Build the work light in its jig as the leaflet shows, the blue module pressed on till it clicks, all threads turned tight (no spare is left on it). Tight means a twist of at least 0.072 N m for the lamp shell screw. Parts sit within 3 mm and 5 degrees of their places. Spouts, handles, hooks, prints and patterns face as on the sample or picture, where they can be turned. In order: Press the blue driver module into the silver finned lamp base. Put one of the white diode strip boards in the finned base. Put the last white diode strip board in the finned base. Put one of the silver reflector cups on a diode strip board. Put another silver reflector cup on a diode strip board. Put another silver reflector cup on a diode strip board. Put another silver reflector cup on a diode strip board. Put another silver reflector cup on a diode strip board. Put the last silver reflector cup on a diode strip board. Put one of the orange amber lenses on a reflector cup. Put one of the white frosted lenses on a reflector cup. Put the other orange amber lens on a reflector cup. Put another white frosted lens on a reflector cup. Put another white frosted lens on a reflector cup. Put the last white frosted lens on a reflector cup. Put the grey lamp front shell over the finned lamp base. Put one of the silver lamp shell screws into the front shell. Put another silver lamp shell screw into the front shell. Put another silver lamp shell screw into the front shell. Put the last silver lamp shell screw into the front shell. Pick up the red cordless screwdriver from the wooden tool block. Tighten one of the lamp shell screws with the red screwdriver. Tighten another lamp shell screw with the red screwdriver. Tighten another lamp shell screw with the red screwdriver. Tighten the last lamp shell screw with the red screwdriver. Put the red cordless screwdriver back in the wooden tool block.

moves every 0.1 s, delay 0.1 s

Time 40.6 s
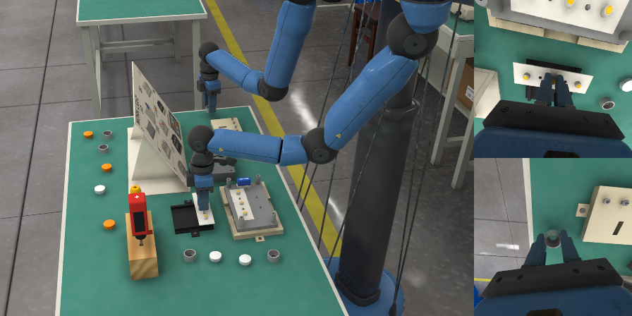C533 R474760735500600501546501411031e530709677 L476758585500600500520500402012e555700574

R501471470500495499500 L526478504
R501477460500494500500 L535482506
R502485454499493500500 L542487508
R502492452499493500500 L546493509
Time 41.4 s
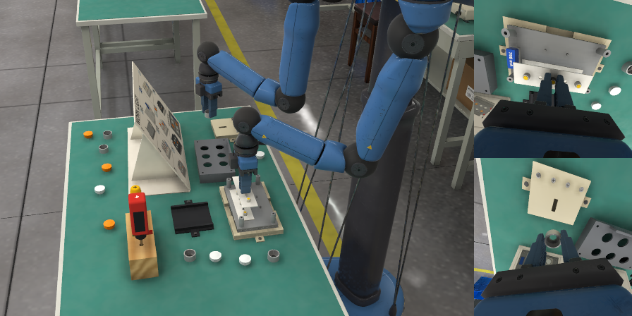C533 R476749696500600501563500422031e545712662 L510750592500600500520500402012e585710572

R501501446500493500500 L522500504
R502501446499492500500 L512500502
R503501446499492500500 L505500501
R508501447499493500500 L502500501
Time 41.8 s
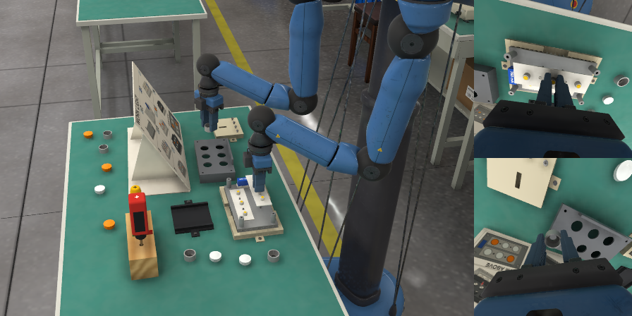C533 R477749673500600502571501430031e553711660 L516750593500600500520500402012e590711571

R514501448499493500500
R518501450499493500500
R519500451499493500500
R519500453499493500500
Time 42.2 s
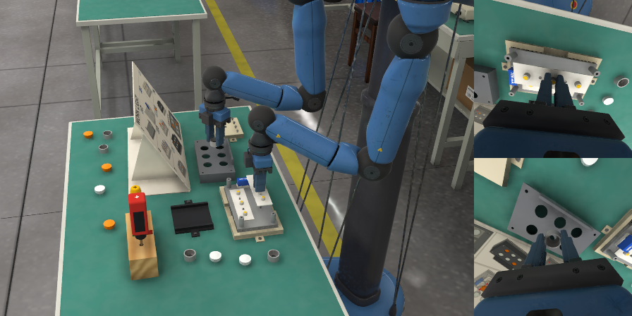C533 R484749650500600502578501438031e560710665 L516750593500600500520500402012e590711571

R518501457499493500500
R514501466499495499500
R510501475499497499500
R506501485
